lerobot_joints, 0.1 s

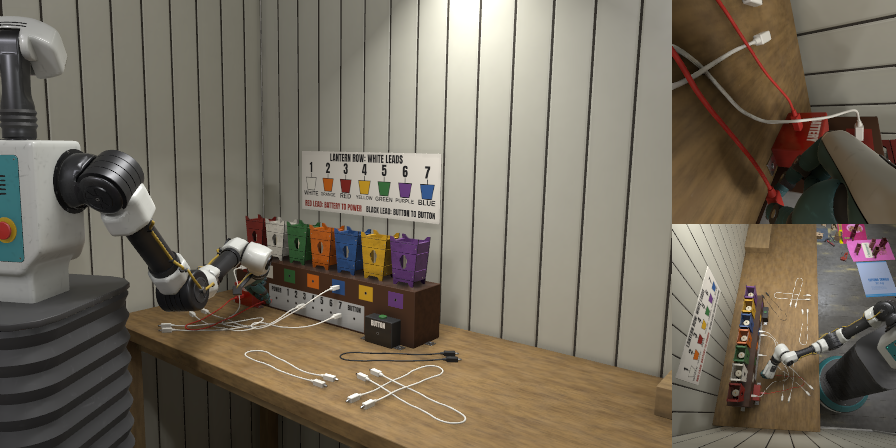R joints 32 7 71 27 -55 -80, 666 -267 44, 55 -33 -77, 50 86 -1, 0, tips 16 37 124, 17 58 126, 7 45 63, -10 43 56, -22 42 51. Torso joints 415. Base. Camera -1013 -851 530, 97 21 -14, 21 -98 0
{"j1.pos": 32.3, "j2.pos": 7.3, "j3.pos": 71.4, "j4.pos": 26.9, "j5.pos": -55.3, "j6.pos": -80.4, "grip.pos": 0, "thumb_x.pos": 16.5, "thumb_y.pos": 36.9, "thumb_z.pos": 124.4, "index_x.pos": 17.0, "index_y.pos": 58.4, "index_z.pos": 126.5, "middle_x.pos": 6.8, "middle_y.pos": 45.0, "middle_z.pos": 62.7, "ring_x.pos": -9.8, "ring_y.pos": 42.7, "ring_z.pos": 55.6, "little_x.pos": -21.8, "little_y.pos": 41.6, "little_z.pos": 50.8, "t1.pos": 415.3, "forward.pos": 0.0, "left.pos": 0.0, "turn_left.pos": 0.0}

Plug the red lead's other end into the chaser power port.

{"j1.pos": 32.2, "j2.pos": 7.2, "j3.pos": 71.5, "j4.pos": 26.9, "j5.pos": -55.3, "j6.pos": -80.4, "grip.pos": 0, "thumb_x.pos": 18.5, "thumb_y.pos": 49.0, "thumb_z.pos": 120.4, "index_x.pos": 17.9, "index_y.pos": 45.5, "index_z.pos": 121.7, "middle_x.pos": 6.8, "middle_y.pos": 44.2, "middle_z.pos": 63.3, "ring_x.pos": -10.0, "ring_y.pos": 42.7, "ring_z.pos": 55.5, "little_x.pos": -21.1, "little_y.pos": 41.0, "little_z.pos": 51.3, "t1.pos": 415.3, "forward.pos": -0.1, "left.pos": -0.2, "turn_left.pos": 0.0}
